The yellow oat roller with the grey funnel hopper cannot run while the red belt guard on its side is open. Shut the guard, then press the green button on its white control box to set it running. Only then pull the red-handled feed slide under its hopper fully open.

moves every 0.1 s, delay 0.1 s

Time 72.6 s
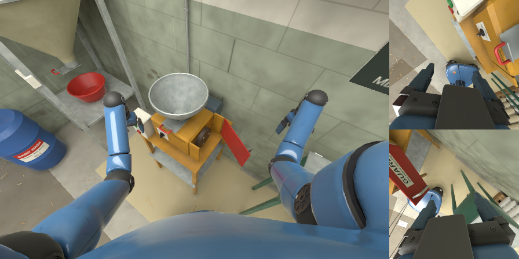C556 R623673364500600500598500518094e583637299 L423673358500600500598500518094e439638284

hold
R496501501502498501500 L497502502502499499500
R489502503505495503500 L493506506505499497500
R482504504507491505500 L488509509508498496500
R478504505509489506460 L484511511510497495460
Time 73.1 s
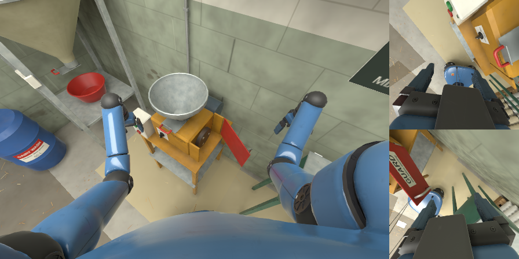C556 R620674365497600505597502523094e582638297 L420675360503600505598496519094e438638283

R476505506510488506460 L483513513511497494460
R475505506511488506460 L482513514511497493460
R474506507511488507460 L481513514512496493500
R475506506511488507460 L481513514512496493460
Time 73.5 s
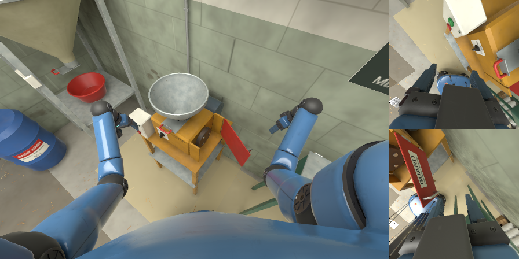C556 R609677367485597518591506541054e579642292 L413681366512597522596484522076e434639280

R475505506511487507460 L482513514512497493460
R475505506511487507460 L482513515512497494460
R475504505511488506471 L482513514512496494460
R475504505510488506500 L481512514512496494473
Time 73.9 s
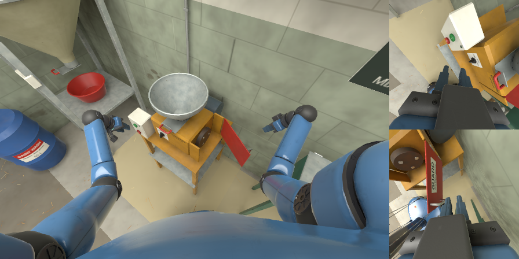C556 R596679370469590531579506561009e575645286 L403688373520588542592468523013e428639278

R475505505510488507500 L481511514512497494500
R475505505511488507500 L482511513512497494500
R477504504510489506500 L484510512510497494500
R480503504509490506500 L486508510508497495500
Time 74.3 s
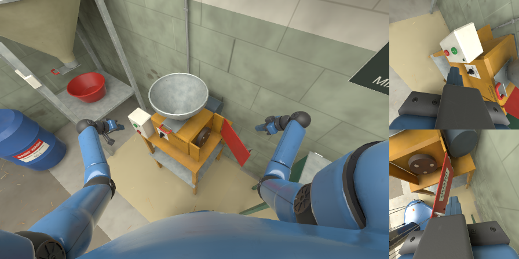C556 R585682372454581537566503575000e572647283 L395693379526578557587456521000e423637278

R483502503507491505500 L489506508507497496500
R487502502506493503500 L492506506506498497500
R492502501504496502500 L494504504504499498500
hold
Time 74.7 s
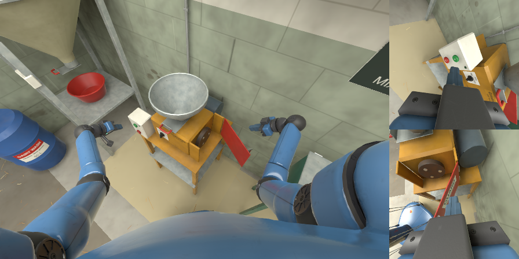C556 R579683373445574538557499582000e572647282 L391696382527571565584450519000e419635280

R499499500
hold
hold
hold
R500501500
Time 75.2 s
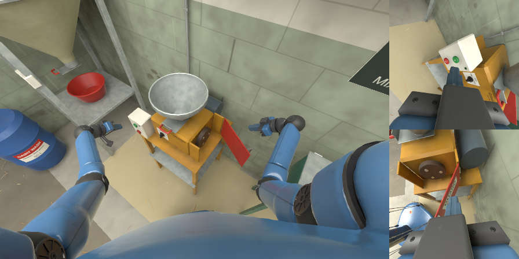C556 R579682373445574538557500582000e571647282 L391695382527571565584450519000e419635280

R500505500e500505500 L500504500e501505499
R500512499e500512500 L500512500e501513499
R500519500e500518500 L500519500e500519500
R500524500e500520500 L500524500e500520501
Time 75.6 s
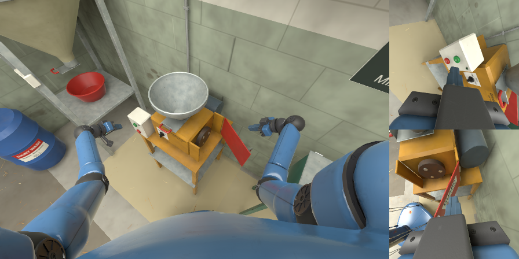C556 R579683373445574538557500582000e571647282 L391696382527571565584450519000e419635280

R500525500e500520500 L500525500e499520501
R500522500e500520500 L500522500e500520500
R500519500e501520501 L500519500e500520500
R500519499e501520500 L500519500e500521499
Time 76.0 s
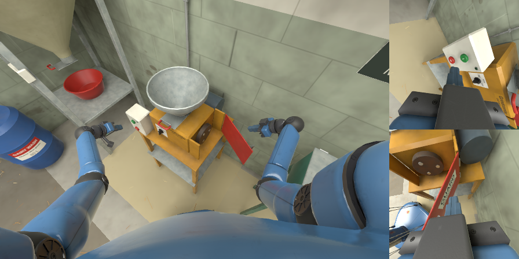C556 R579684373445574538557500582000e571648282 L391697382527571565584450519000e419636280

R500519499e500520500 L500520500e500521499
R500519500e500520500 L500520500e500521499
R500517500e501520501 L500516500e501522498
R500510500e501516501 L500509500e501518498
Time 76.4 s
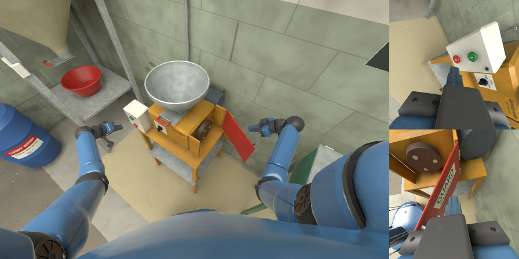C556 R579684373445574538557500582000e571648282 L391697382527571565584450519000e419636280

L500503499
hold
hold
L500500500
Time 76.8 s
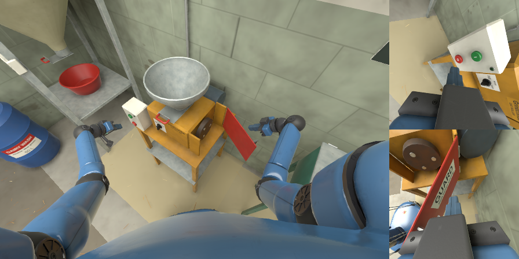C556 R579682373445574538557500582000e571647282 L391695382527571565584450519000e419635280

hold
R497500497
R490499491
R482498485
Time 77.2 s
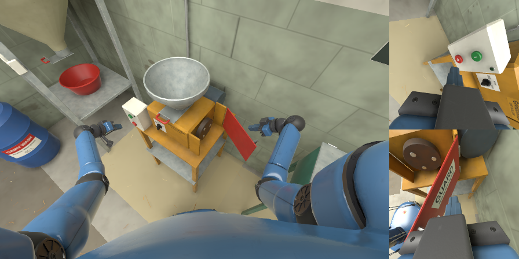C556 R578682373445574538557500582000e571647281 L391695382527571565584450519000e419635280

R474496481
R467497481
R462499485
R459499489
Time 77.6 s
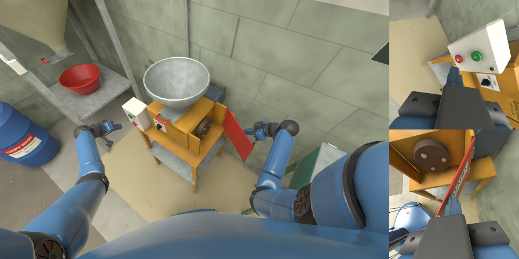C556 R568681365446575539557499582000e564651272 L391695382527571565584450519000e419635280

R458500493
R457500497
R458500501
R461499506
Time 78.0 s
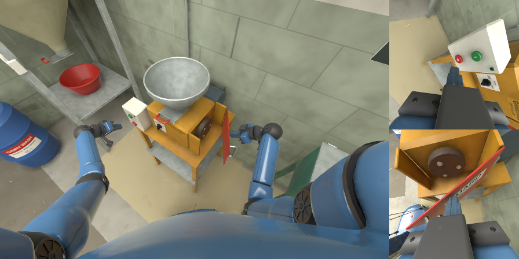C556 R549681362446575538557499582000e559652264 L391695382527571565584450519000e419635280

R465500509
R471500511
R476500510
R481499509
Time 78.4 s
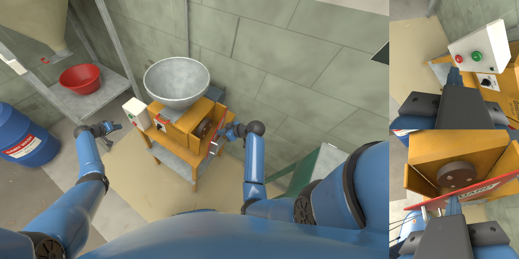C556 R533681365446575538557499582000e557652265 L391695382527571565584450519000e419635280

R487499508
R492499506
R494500504
hold
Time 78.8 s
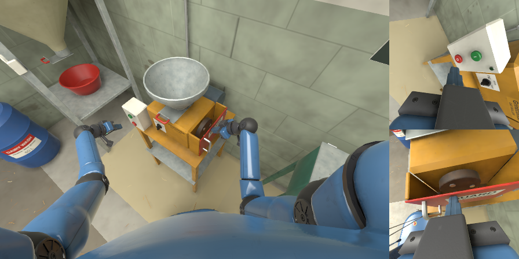C556 R527681368446575538557500582000e556652268 L391695382527571565584450519000e419635280

L497502501500500500500
hold
R498498501 L501501504
R506495495 L507500511
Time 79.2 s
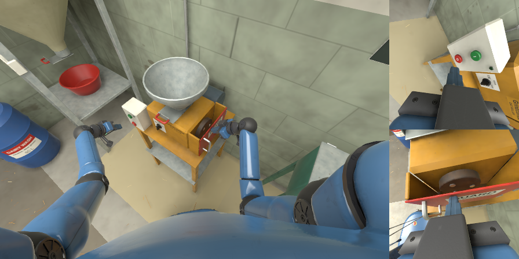C556 R527681368446575538557500582000e555652268 L390695382527571565585450519000e418635281

R517489488500500501540 L513498518
R527483480500500501540 L518497522
R530478479501500501540 L520496522
R527477481500500500540 L518497520
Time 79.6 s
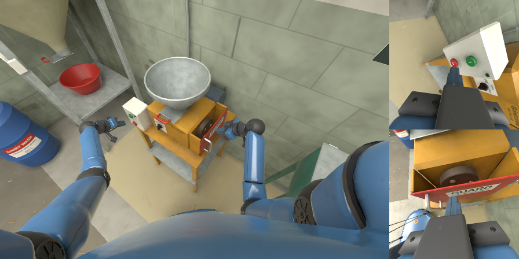C556 R537675362445574539557500582001e558652262 L398695390528571565584450519000e421631286

R519479486500500500540 L513499517
R511483492500500500540 L509500513
R505489496499500500540 L504501508
R502495498499499500540
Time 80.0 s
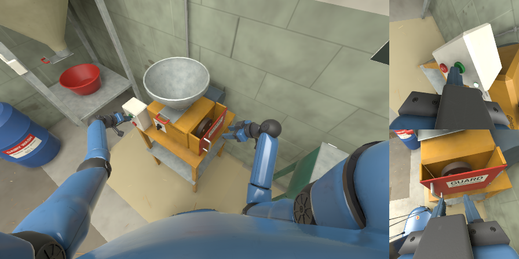C556 R543668357445574539558500582052e557652262 L402694397527571565585450519000e421628291

R501499501500499500528
R501501502500500500500
hold
L500500501
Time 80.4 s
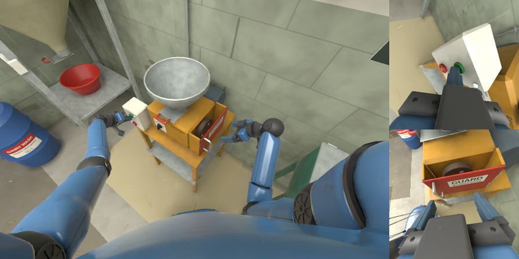C556 R544666357445574538557500582094e558652263 L402694398528571565585450519000e421627292

L495499491500499499500
L494496479500499497500
R500499500 L500490467501498492500
L508483459501496487540
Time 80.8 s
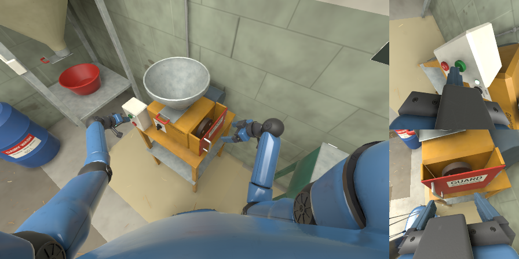C556 R544667356445574538557500582094e558652262 L401693392528570565583448520000e422632286

L517479459501496486540
L526477463501496486540
L533477468500496486540
L537477473500497486540
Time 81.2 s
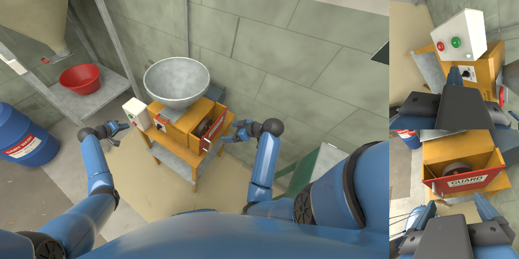C556 R544666357445574538557500582094e558652263 L410684374538562569568431524003e432646265

L541477478501497486537
R500500500 L543477481501496485500
L545478486501496484500
L546480492501496484500
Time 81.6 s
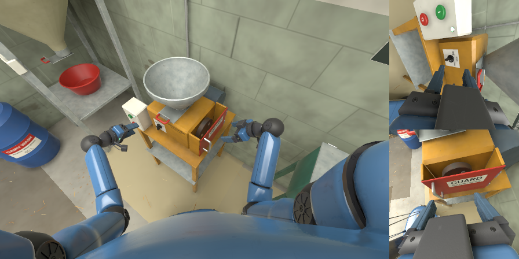C556 R544666357445574538557500582094e558652262 L428673365546552572550418527047e441651252

L545484500501496483500
L542489507501496484500
L537494513501496486500
L531498517501497489500
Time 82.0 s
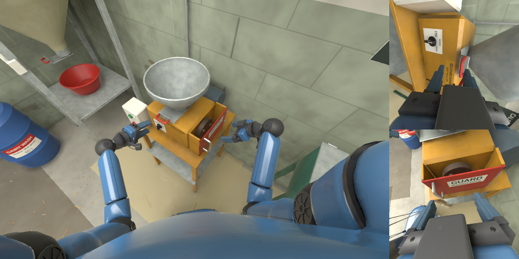C556 R544666357445574538557500582094e558652262 L445668366552540575530409528047e445652248

L525502519500499494500
L519505519500500498460
L513505515500500500460
L509504510500500500460
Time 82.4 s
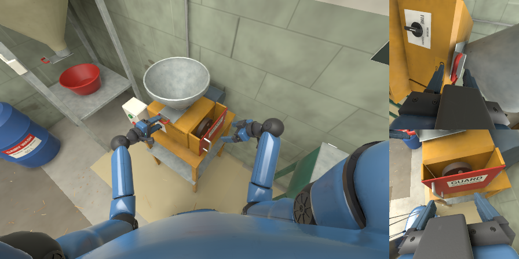C556 R544666357445574538557500582094e558652262 L458669375554534577519406528047e446651252

L504502505
hold
L499500499500500501464
hold
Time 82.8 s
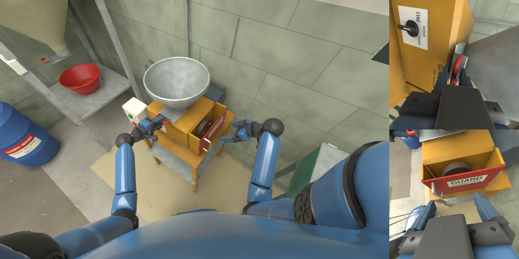C556 R544666357445574538557500582094e558652262 L459670377554534577519406528014e446651254

L500500500500500500500
hold
hold
L495500493
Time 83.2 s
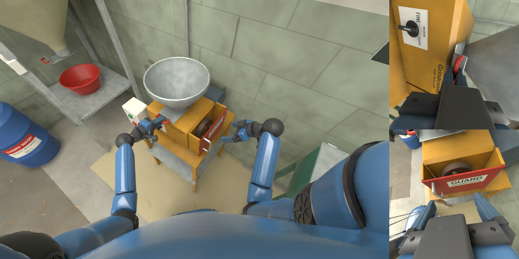C556 R544666357445574538557500582094e558652262 L459669377553534577520406528011e445651254

L490500486
L486500480
L483500476
L482500474
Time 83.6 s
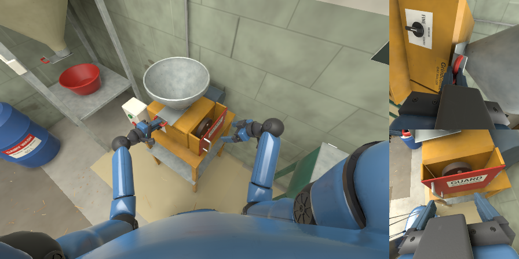C556 R544666356445574538557500582094e558652262 L455669370554534577520406528011e446652247

L483500476
L485500479
L487500482
L490500486
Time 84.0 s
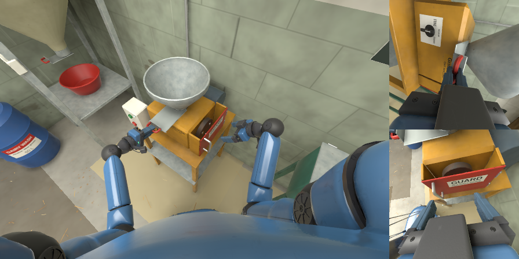C556 R544666357445574538557500582094e558652262 L449669362554534577520406528011e447652242

L493500490
hold
L497500496
hold
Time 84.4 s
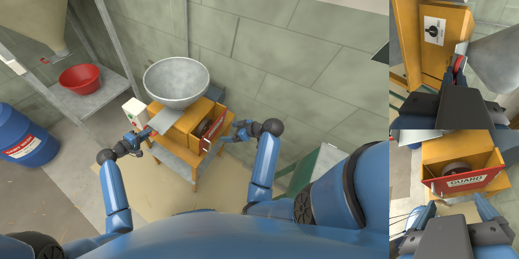C557 R544667356445574538557500582094e557652262 L446669358554534577520406528011e447653239

hold
L498500496500500500540
L498500497500500500540
L498500497500500500540
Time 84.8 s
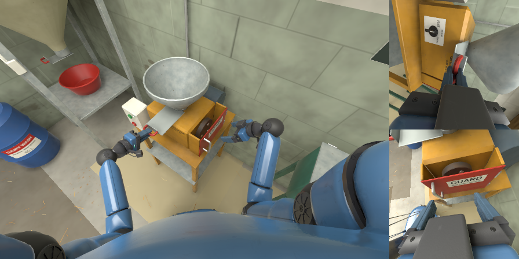C556 R544666356445574538557500582094e557652262 L446669358554534577520406528011e447653239

L498499497500500500540
L496496494500500500540
L491493488500500500540
L487491482500500500540
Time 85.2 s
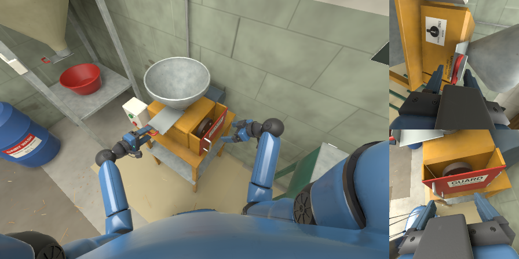C556 R544666357445574538557500582094e558652263 L445669356554534577519406528051e448653239

R499500500 L485490478500500500540
L484490478500500500530
L486491481
R500499500 L490493486
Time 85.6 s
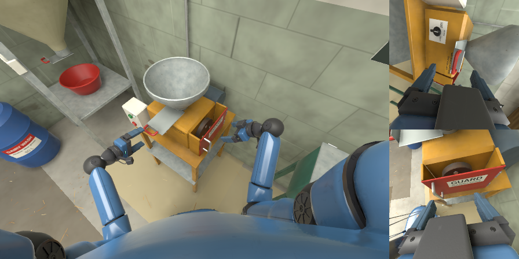C556 R544666357445574538557500582094e558652262 L438664346554534577519406528091e451653234

L493495490
L497497495
hold
L500500500
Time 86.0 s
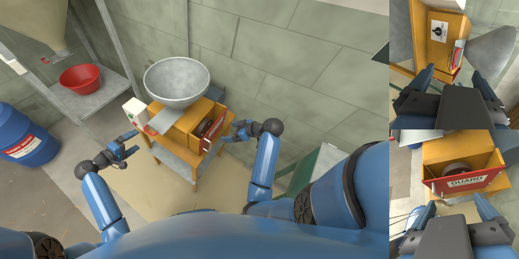C556 R544666357445574538557500582094e558652262 L435662342554534577519406528094e451653233

hold
hold
hold
hold
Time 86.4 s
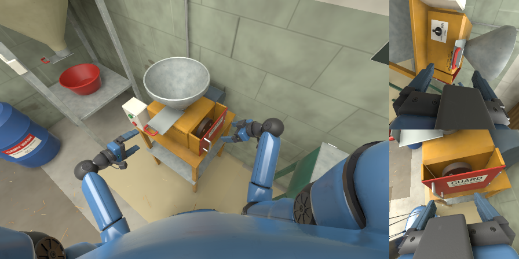C556 R544666357445574538557500582094e558652262 L435663342554534577519406528094e451653234

hold
hold
hold
hold
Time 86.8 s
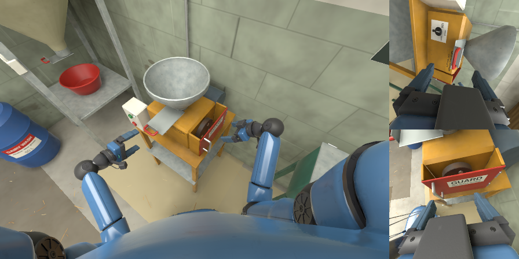C556 R544666357445574538557500582094e558652262 L435663342554534577519406528094e451653233

hold
hold
hold
hold
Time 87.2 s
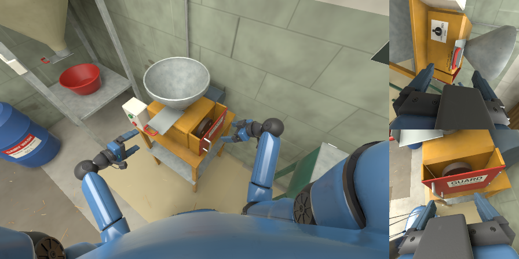C556 R544666357445574538557500582094e558652262 L435663342554534577519406528094e451653233

hold
hold
hold
hold
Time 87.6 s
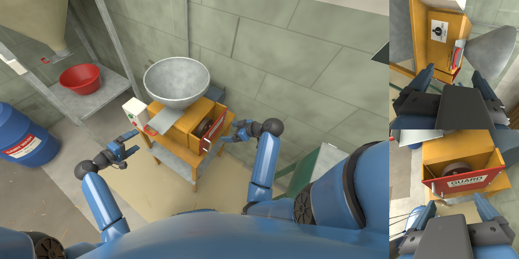C556 R544666357445574538557500582094e558652262 L435663342554534577519406528094e451653233

done
